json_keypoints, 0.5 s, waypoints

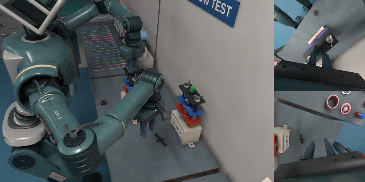R 369 -330 196, 0 0 -100, -87 -50 0, 32. L 398 2 253, 0 0 -100, 87 50 0, 16. Base. Camera 159 -887 790, 23 78 -58, 96 -27 3
{"right": {"points": [369.2, -329.3, 315.9, 392.0, -316.5, 195.9, 346.7, -342.8, 195.9]}, "left": {"points": [398.3, 1.8, 372.7, 414.2, 11.2, 252.7, 382.6, -7.0, 252.6]}, "base": [0.0, 0.0, 0.000]}

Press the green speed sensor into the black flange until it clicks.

{"right": {"points": [369.9, -329.7, 315.8, 392.1, -316.6, 195.7, 346.7, -342.7, 195.9]}, "left": {"points": [398.7, 2.0, 356.7, 407.1, 7.5, 236.7, 389.8, -2.7, 236.7]}, "base": [0.2, 0.1, 0.000]}
